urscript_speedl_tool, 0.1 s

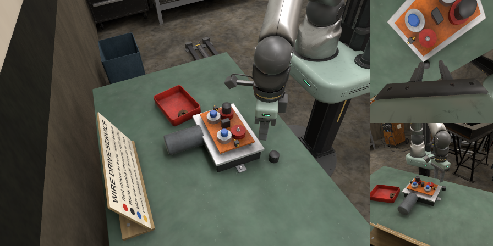R 143 551 493, 0 100 0, 25 0 97, 39. Camera 648, -8 71 70, 99 12 0

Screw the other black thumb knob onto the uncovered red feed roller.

speedl(in_tool([-0.081, -0.074, 0.097, -0.02, 0.02, -1.33]), a=5)
rq_move(165)
